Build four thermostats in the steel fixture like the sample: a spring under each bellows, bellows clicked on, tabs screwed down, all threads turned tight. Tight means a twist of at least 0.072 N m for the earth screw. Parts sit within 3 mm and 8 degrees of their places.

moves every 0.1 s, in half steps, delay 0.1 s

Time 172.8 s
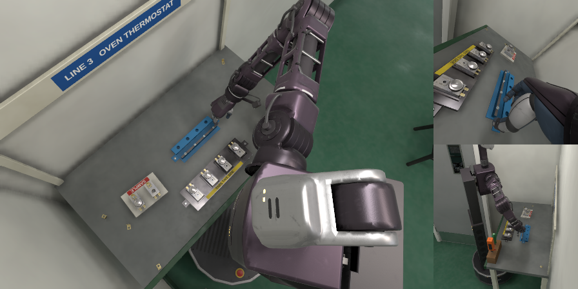C572 R519728350509600499413507452020t513517605i513561606m505537563r492534556l482532550e563623367

R482500522507522492500t500503500i500495500
R485498520506520493500t500504500
R485500520505520491500t500502499i500495499m500500499
R483500521505520491500t501510497i502488496m500500498r500500498l500501499
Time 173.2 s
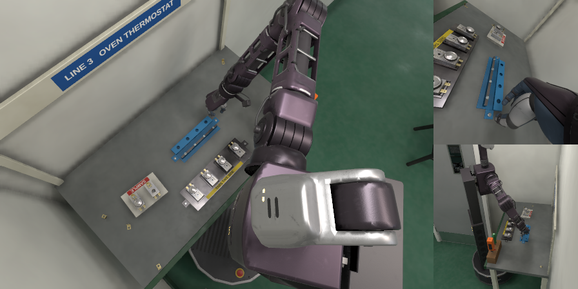C572 R516728356516599502406516469010t513523605i513554606m505537563r492534556l482532550e558621368

R481502531504528489500t500502500i499500500m500499500r500500499l501500500
R477502555505544487500
R480506578505560487500i499506502m500500501r500500501l500500501
R487506595503566492500
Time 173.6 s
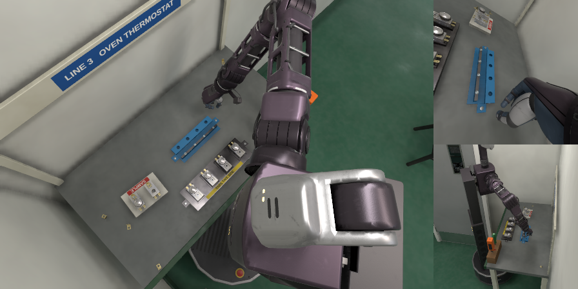C572 R513728364524597501403524491003t513527604i513550605m505536562r492534555l482533550e550619369

R500506608504570500500
R516506614507570510500
R527506613510568515500
R531508612510568517500
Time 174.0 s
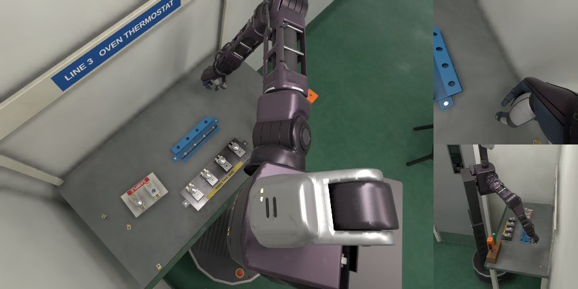C572 R512729382525596492409527531006t513526605i513552605m505537563r492534556l482533550e549621369

R530508614512568516500
R528510615516570515500
R529514612517568512500
R527522604517564508500e519586484
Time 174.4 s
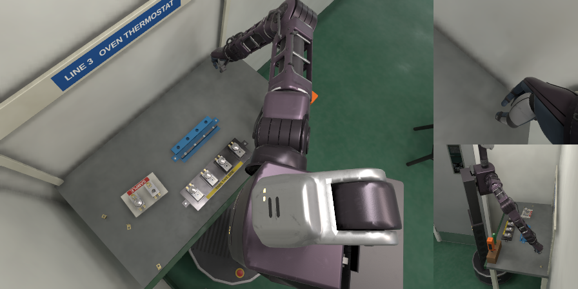C572 R518731409507599491436512576006t513526605i513552605m505537563r492534556l482533550e556629368

R521530583513552505500
R519536553510536502500
R506532531507520501500
R499526512504508500500
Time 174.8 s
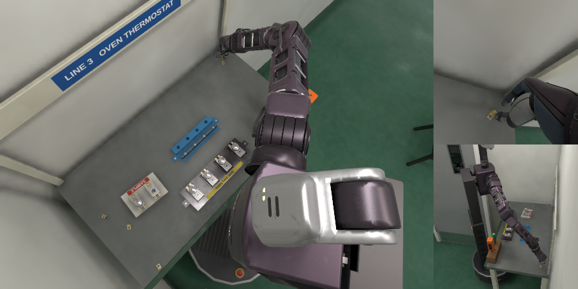C572 R523736427500600498469502595006t513526605i513552605m505537563r492534556l482533550e558645365

R497518504
R497512499502500499500
hold
R500500496
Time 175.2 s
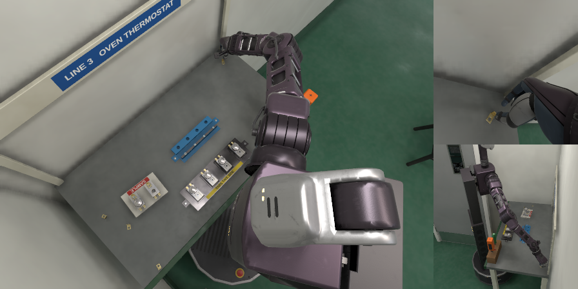C572 R524741429500600500473500596006t513526605i513552605m505537563r492534556l482533550e555652363

hold
R499500494
hold
hold
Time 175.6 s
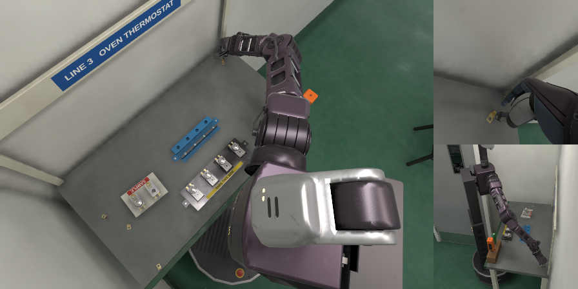C572 R524741429500600500473500596006t513526605i513552605m505537563r492534556l482533550e555652363

R498498496
hold
hold
R500498496
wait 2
R499496494
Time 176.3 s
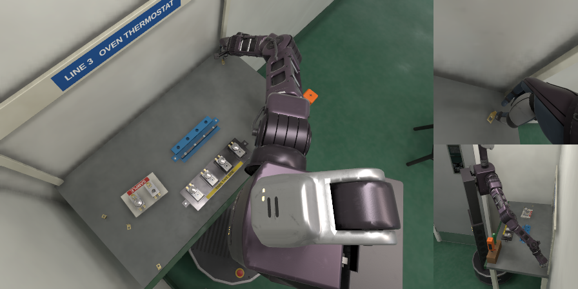C572 R524741429500600500473500596006t513526605i513552605m505537563r492534556l482533550e555652363

hold
hold
hold
R502508495
R504520494501502502500
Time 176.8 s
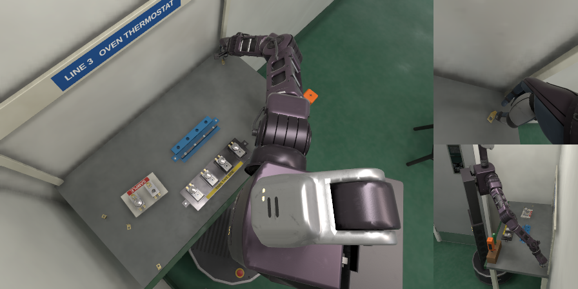C572 R524741429500600500473500596006t513526605i513552605m505537563r492534556l482533550e556652363

R501522493
R500516496
R498508496
R498504496
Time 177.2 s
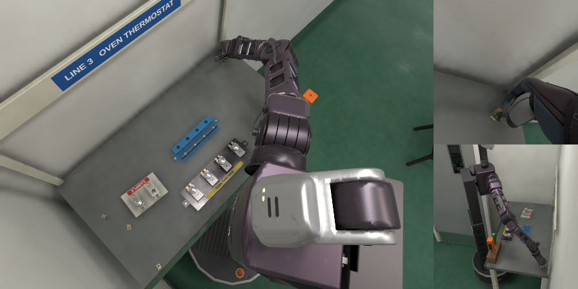C572 R524745428500600500474500597006t513526605i513552605m505537563r492534556l482533550e554656362

hold
R500500496
hold
hold
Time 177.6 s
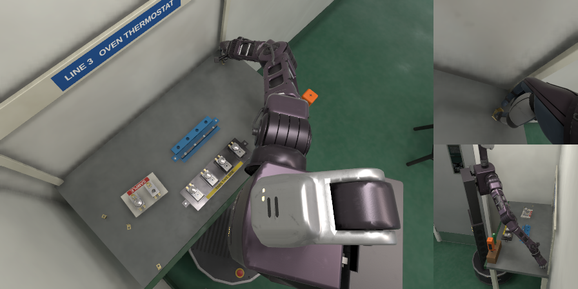C572 R524746429500600500474500597006t513526605i513552605m505537563r492534556l482533550e554657361

hold
Rt500506500i500495500
hold
Rt500506500i501494500
Rt500505500i501494500
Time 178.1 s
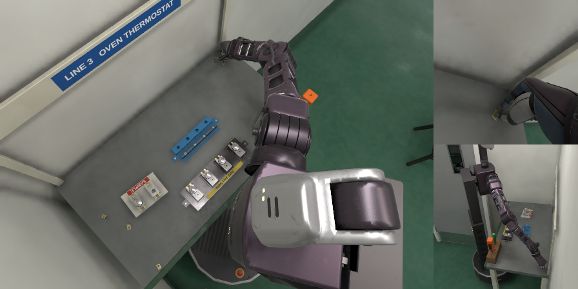C572 R524746429500600500474500597000t513531605i513548606m505537563r492534556l482533550e554657361

Rt500505500i501494500
Rt500502499i500497499
R497488488t500504498i500495498m500500498r500500498l501500499
R492470475t500505498i500497499m500500497l501500498
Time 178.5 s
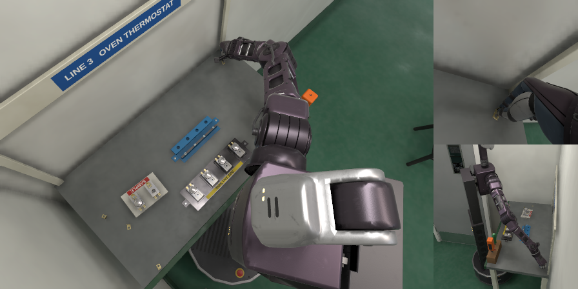C572 R524746429500600500474500597000t513533605i514543605m505537563r492534556l482533550e554657361

R481460449r500500498
R463462413m500500498r500500498l500500498
R451472386m500500498e523448511
R444482376
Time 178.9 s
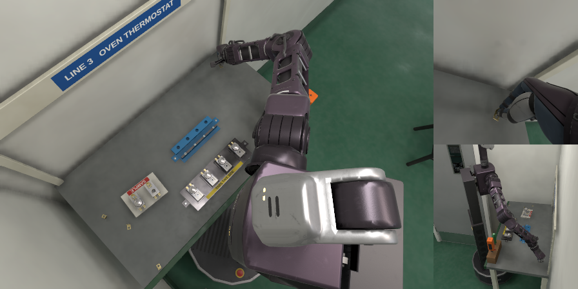C572 R520740420500600500474500597000t512533605i514542605m505537560r492534553l482533548e561648363

R444494376
R445500375
R446506377
R450512384
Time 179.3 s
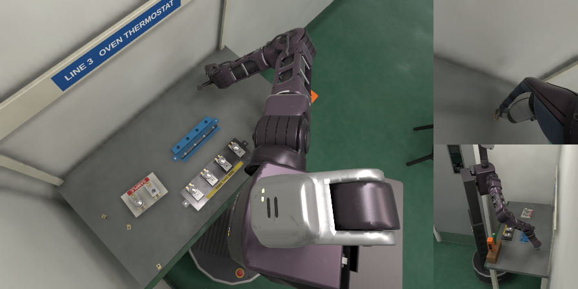C572 R507738392500600501474499597000t512533605i514543605m505537558r492533553l482533548e563646363

R460522406
R471528434500498500500
R481528460
R491524480
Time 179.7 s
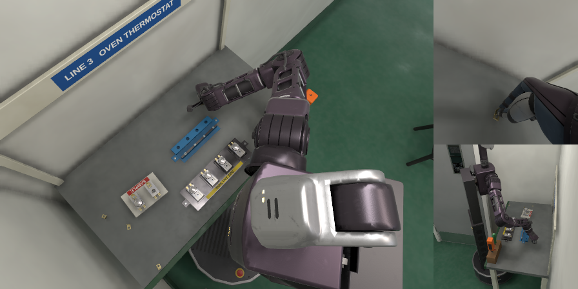C572 R500742375500600501473499596000t512533605i514543605m505537558r492533553l482533548e563660358

R497516493
R499510498t502505498i500499499r500501499l500501499
R502506499
hold
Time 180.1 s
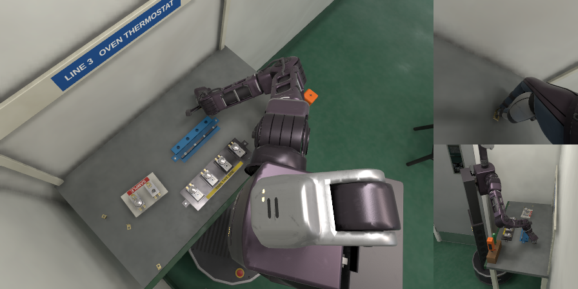C572 R499746374500600501473499596000t513533604i514543605m505537558r492534552l482533547e563664355

hold
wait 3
R498500501
hold
hold
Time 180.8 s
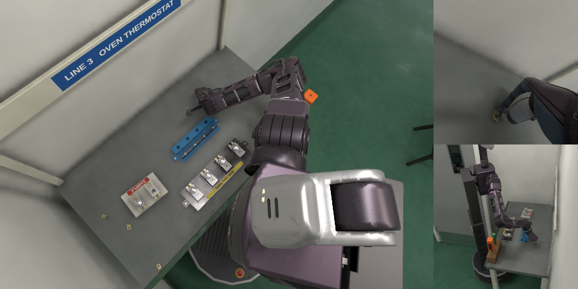C572 R499746374500600501473499596000t513532604i514542605m505537558r492534552l482534547e563664355

R499500498
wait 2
Rt500503499
Rt500499500i500501500
Rt500498500i500502501
Rt500496500i499505501
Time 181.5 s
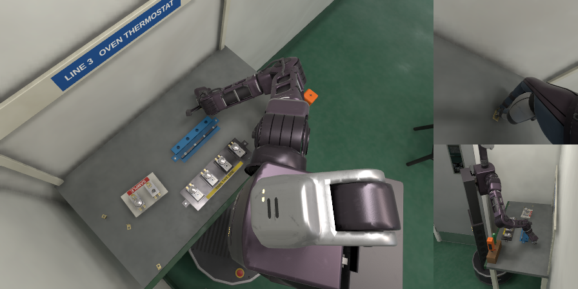C572 R499746374500600501473499596000t513531605i514542605m505537558r492534552l482534547e563665355

Rt500492500i498515501m500500501r500500501l500500501
Ri498512500m500500502r500500502l500499502
Rt500498500i499507499m500500503
Rr500500502l501499502
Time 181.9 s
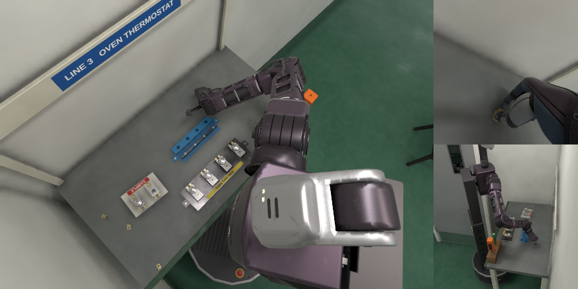C572 R499746374500600501473499596005t513526605i513549607m505537559r492534552l482534547e563665355

Rr500500502
Rm500500501
R499492498500498500500l500500501
R499478498500496500500e499474516
R499472498500488500500
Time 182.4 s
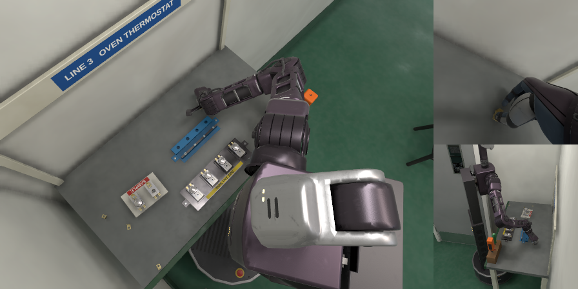C572 R499746374500600501473499596007t513526605i513553605m505537562r492534555l482533550e563664355

R499480498500476500500
R499488498500464500500i500499500
R499492498499456498500
R497494499499452498500
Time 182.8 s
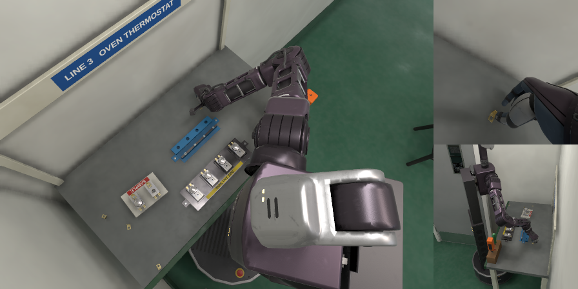C572 R499742374500600500459499591007t513526605i513553605m505537562r492534555l482533550e563657359

R497496499500448500500
R499496498500444500500
R498496496500440500500
R498496496500438500500
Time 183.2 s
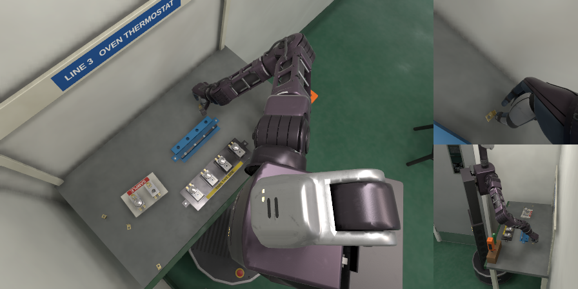C572 R499741374500600500429500570007t513526605i513552605m505537562r492534555l482533550e563649363

R499496498500436500500
R499496498498432501500
R498498496498430501500
R498498496500430500500
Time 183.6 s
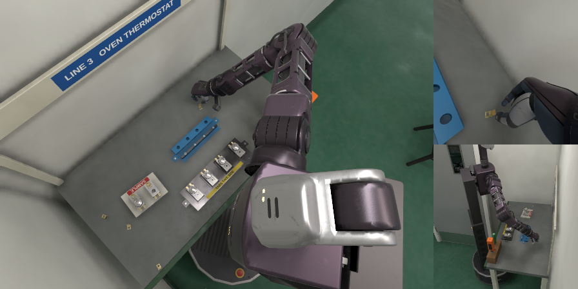C572 R499740374500600500405500531007t513526605i513552605m505537562r492534555l482533550e562643365

R498498496500430500500
R498496496499428498500
R498496496499428498500
R498496496499428498500
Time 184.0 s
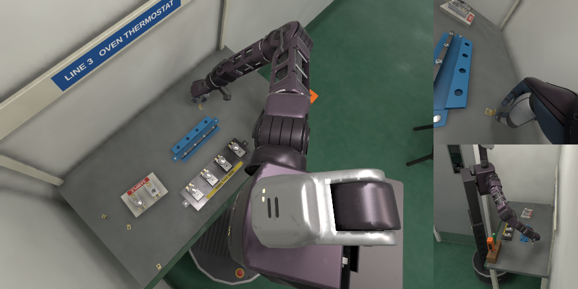C572 R499740373500600500402500481007t513526605i513552605m505537562r492534555l482533550e558643366

R498498496498428501500
R498498496498430501500
R497500495499430498500
R497500495499430498500
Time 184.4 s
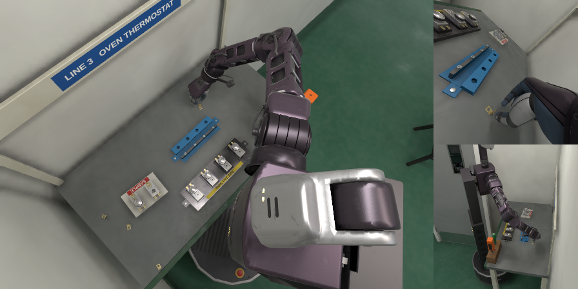C572 R499740373499600500423500436007t513526605i513552605m505537562r492534555l482533550e554649365

R498500496499434498500
R498502496500444500500
R500502496500458500500
R500502496500472500500
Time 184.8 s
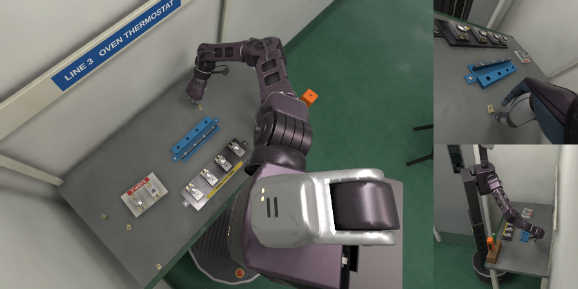C572 R498740373500600500459500409007t513526605i513552605m505537562r492534555l482533550e546656363

R501502497502484499500
R499504498502490499500
R499502498500494500500
R499502498
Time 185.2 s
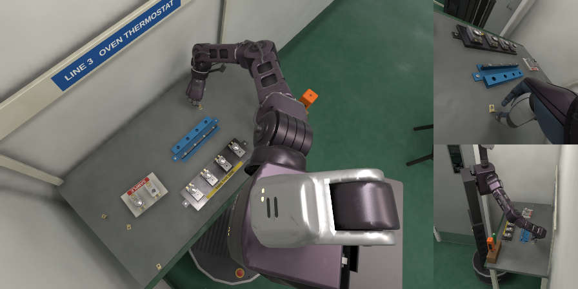C572 R499741373500600500473500404007t513526605i513552605m505537562r492534555l482533550e542658362

hold
hold
hold
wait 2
R502510495499498498500
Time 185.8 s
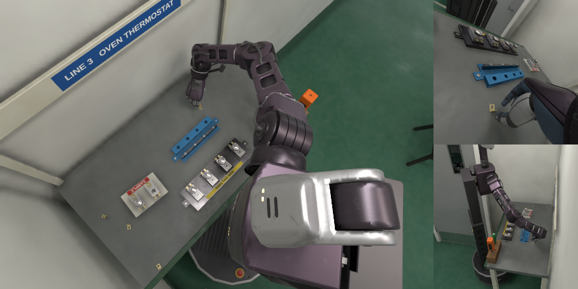C572 R498741373500600500475500403007t513526605i513552605m505537562r492534555l482533550e542658362

R504520494
R502522495
R501516497
R501510497
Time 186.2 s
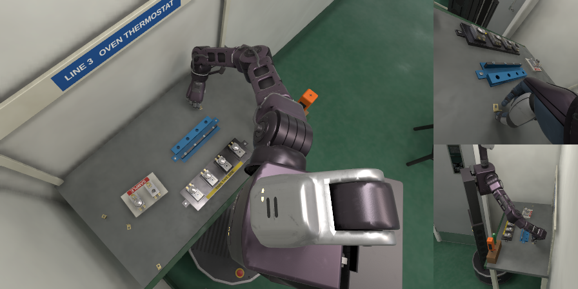C572 R499745373501600500475500403007t513526605i513552605m505537562r492534555l482533550e540661361

R501506497
hold
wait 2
Rt500505500i501495500
hold
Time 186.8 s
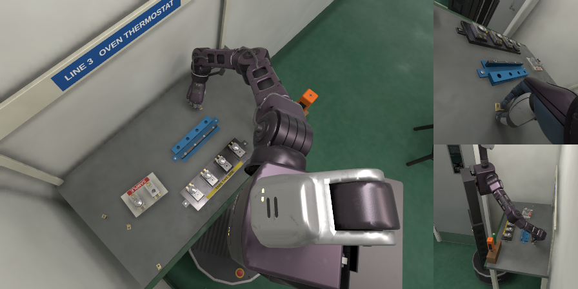C572 R499746373501600500475500403007t513526605i513552605m505537562r492534555l482533550e539662360

Rt500505500i501495500
Rt500505500i500495500
Rt500505500i500495500
R499500498t500505500i501495500
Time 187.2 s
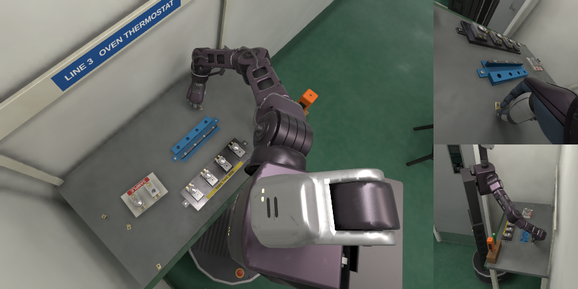C572 R499746373501600500475500403000t513531605i514547606m505537562r492534555l482533550e539662360

R499490498t500503499i501496499
R499474498t500504498i501495498m500500499r500500499l500500499
R501454497t500506498i500494498m500500498r500500498l500500498
R501438497m500500497
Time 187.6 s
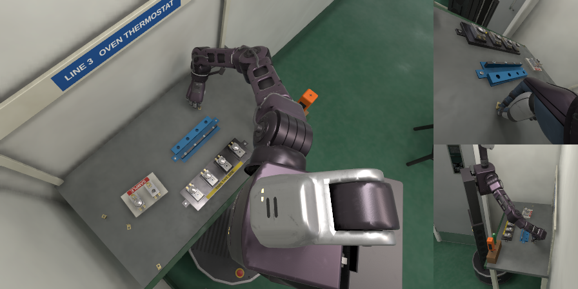C572 R499745373501600500475500403000t513533605i514544606m505537562r492534555l482533550e540660361

R501436497r500500498l500500498
R499446498
R499466498500500500500
R499486498
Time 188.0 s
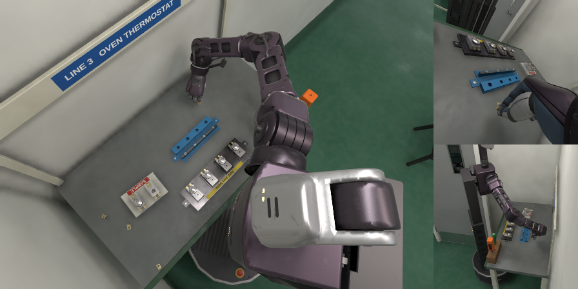C572 R499732373500600500475500403000t512534605i514544606m505537559r492534553l482533548e546651365

hold
hold
B499501501
B494506505
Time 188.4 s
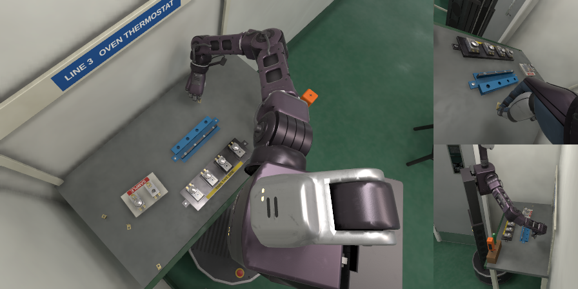C572 R499731373501600500475500403000t512534605i514544606m505537559r492534552l482533547e546650365

B483515513
B471525523
B461534531
B456538534
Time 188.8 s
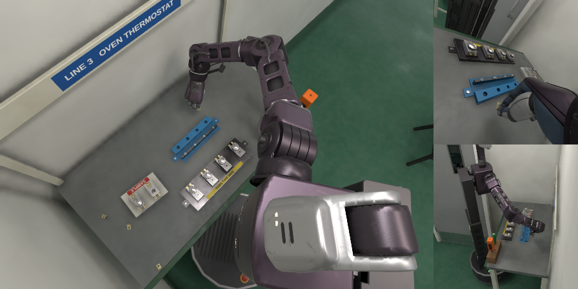C572 R498731365501600500479500402000t512534605i514544606m505537559r492534552l482533547e547649359

B455539535
B459536533
Rt502505498m500500499r500500499l501501499 B467529527
B477520518
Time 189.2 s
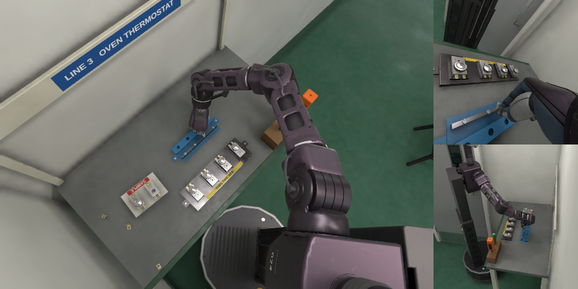C572 R503730336500600500490500401000t512534605i514544606m505537559r492534552l482533547e550650339

B490509508
hold
hold
hold
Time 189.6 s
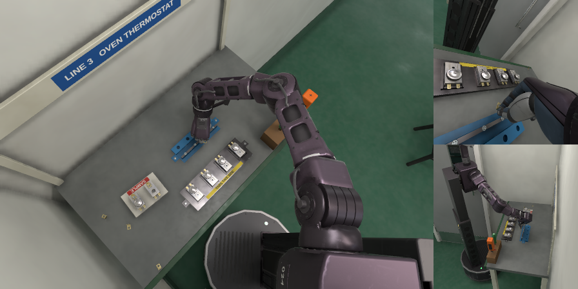C572 R504731332500600500492500400000t513534604i514544606m505537558r492534552l482534547e552650332

hold
hold
hold
hold
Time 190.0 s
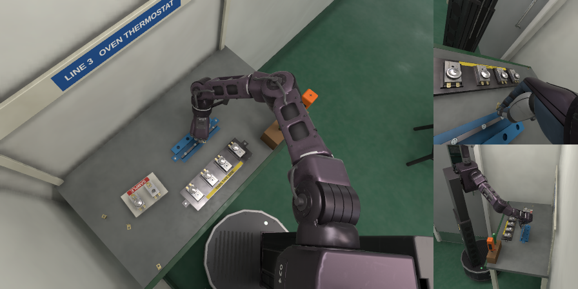C572 R504730331500600500492500400000t513534604i514544606m505537558r492534552l482534547e552650332

hold
hold
R501498497
R498498496499508503500
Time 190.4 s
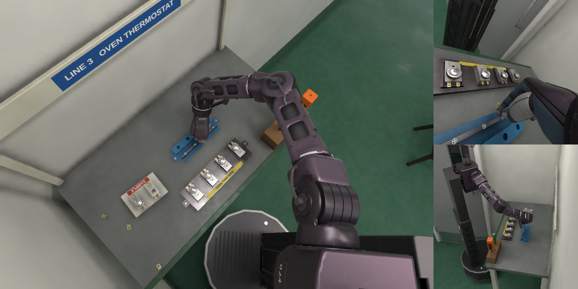C572 R504731332501600500492500400000t513534604i514544606m505537558r492534552l482534547e552650332

R494500496494522507500
R491500495492540511500
R488500494489554514500
R488498493488564517500
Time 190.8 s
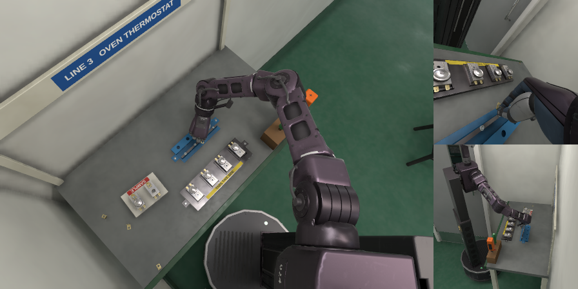C572 R502731331495600496473495404000t513534604i514544606m505537558r492534552l482534547e554649333

R489498492487570519500
R494498492488572517500
R499500494490572511500
R504500494491570509500
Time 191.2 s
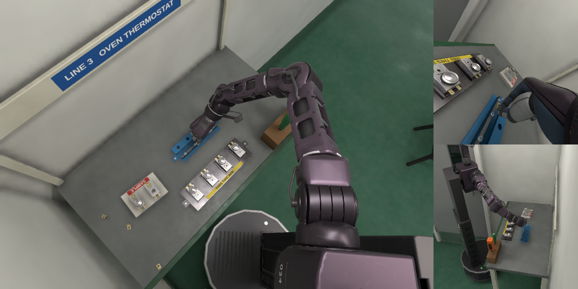C572 R500731330481598494432482429000t513534604i514544606m505537558r492534552l482534547e562643335

R510500493492566506500
R516502492493564503500
R527502492492566502500
R538498491493570499500
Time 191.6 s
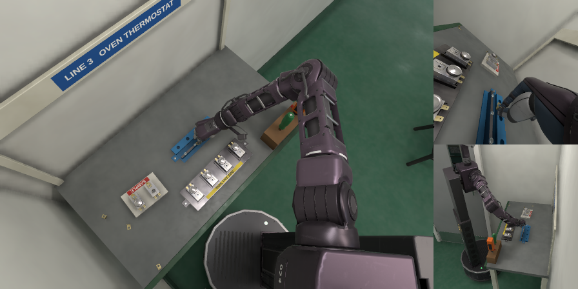C572 R501731329476597499409477467000t513534604i514544606m505537558r492534552l482534547e569639335

R549494492494572496500
R555492490494570496500e642612375
R562494486492570493500t500505499e615606355
R570496485493572490500e587594344
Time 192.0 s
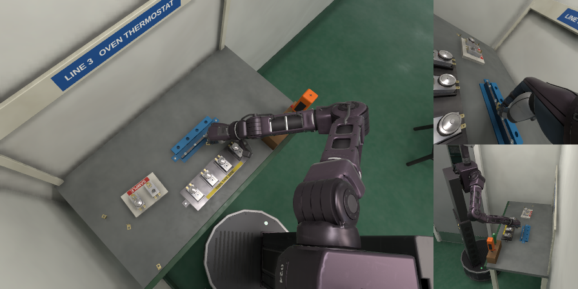C572 R512730327479598505404478516000t513534604i514544606m505537558r492534552l482534547e598657317

R579496480490572485500e564576346
R585496478490568483500
R588500476487564482500
R583510479488556484500
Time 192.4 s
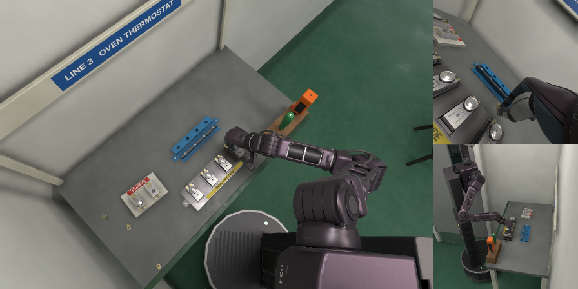C572 R529729323491599505421490561000t513534605i514544606m505537558r492534552l482534547e612673287

R559524483491540486500
R531534490494522492500
R511532495
R501524497499502498500
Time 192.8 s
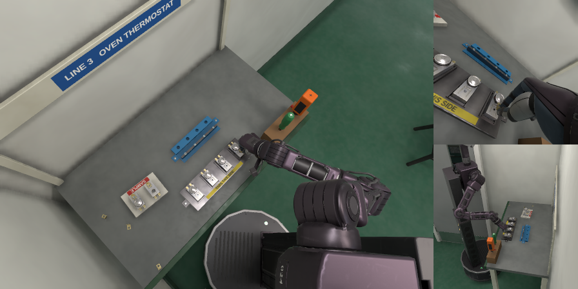C572 R540734320499600500438500579000t513534605i514544606m505537558r492534552l482534547e614677272

R499514498
R496508497
hold
hold
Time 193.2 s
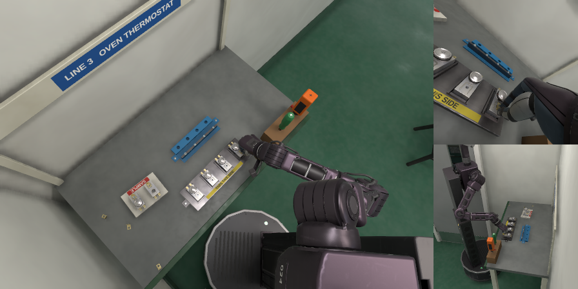C572 R540736320500600500438500579000t513534605i514544606m505537558r492534552l482534547e613678271

hold
R499500498
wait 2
R499500498501500502500
R500502496508498507500
R501504493513498514500
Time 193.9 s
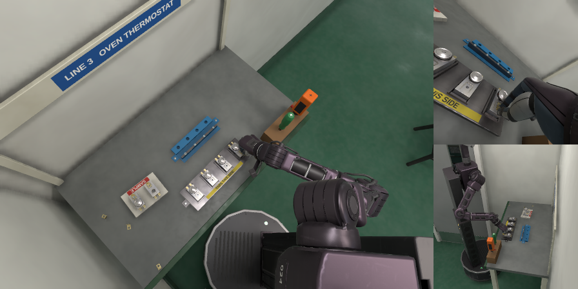C572 R540736320500600500438500579000t513534605i514544606m505537558r492534552l482534547e613678270

R501504493512498512500
R498504496
R497504499
R498504501
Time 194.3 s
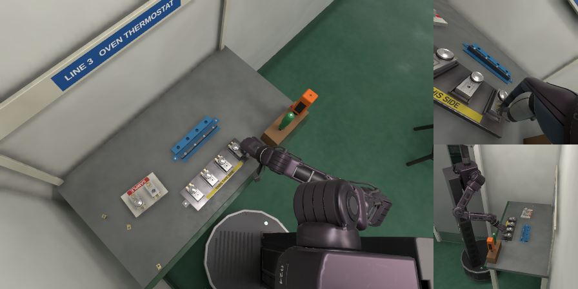C572 R541737320492599507438490577000t513534605i514544606m505537558r492534552l482534547e614678265

R497504499
hold
hold
R499500498
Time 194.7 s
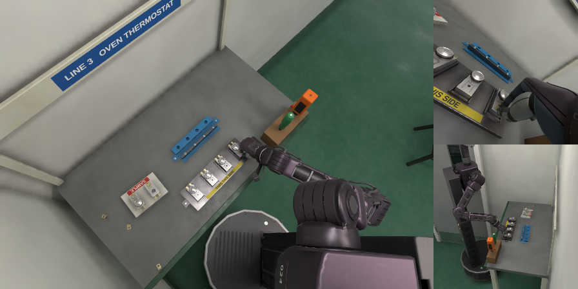C572 R540738320492599507438490577000t513534605i514544606m505537558r492534552l482534547e614679265

hold
hold
hold
R497498499497498504500
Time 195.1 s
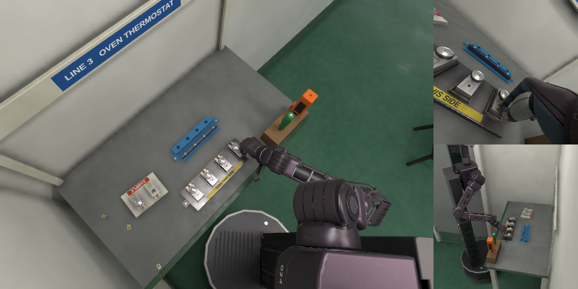C572 R541738320492599507438490577000t513534605i514544606m505537558r492534552l482534547e614679265

R498498501495498504500
hold
R497500499498500501500
hold
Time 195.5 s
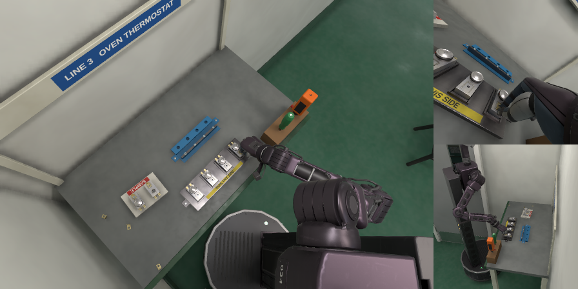C572 R540738320490599505437490577000t513534605i514544606m505537558r492534552l482534547e615677267

R497502499
hold
R499500498
R499500498
